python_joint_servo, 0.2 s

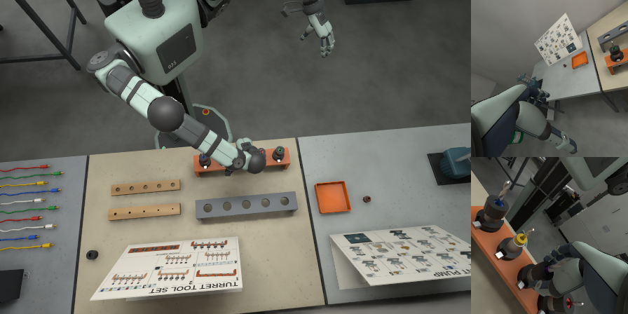R joints 112 0 20 68 -21 -71 -117, 479 -48 148, 0 0 -100, -84 54 0, 37, tips 12 14 105, 20 64 106, 5 64 106, -8 34 56. L joints 156 -14 -59 124 -56 -11 -15, 429 346 354, 0 0 -100, -100 0 0, 81, tips 13 10 103, 18 -89 104, 3 -89 105, -11 -90 102. Torso joints 758. Base. Camera 711 -310 1087, -24 24 -94, 71 71 0
right.servo_j([1.949, -0.002, 0.345, 1.191, -0.374, -1.240, -2.037])
right.gripper.move(0.037)
right.move_thumb(0.012, 0.014, 0.105)
right.move_index(0.020, 0.064, 0.106)
right.move_middle(0.005, 0.064, 0.106)
right.move_ring(-0.008, 0.034, 0.056)
left.servo_j([2.721, -0.253, -1.032, 2.160, -0.979, -0.197, -0.261])
left.gripper.move(0.081)
left.move_thumb(0.013, 0.010, 0.103)
left.move_index(0.018, -0.089, 0.104)
left.move_middle(0.003, -0.089, 0.105)
left.move_ring(-0.011, -0.090, 0.102)
torso.move(0.758)
base.move(0.000, 0.000, 0.000)

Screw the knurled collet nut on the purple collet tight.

right.servo_j([1.954, 0.005, 0.349, 1.206, -0.369, -1.225, -2.024])
right.gripper.move(0.033)
right.move_thumb(0.012, 0.017, 0.105)
right.move_index(0.020, 0.061, 0.105)
right.move_middle(0.006, 0.061, 0.106)
right.move_ring(-0.008, 0.034, 0.055)
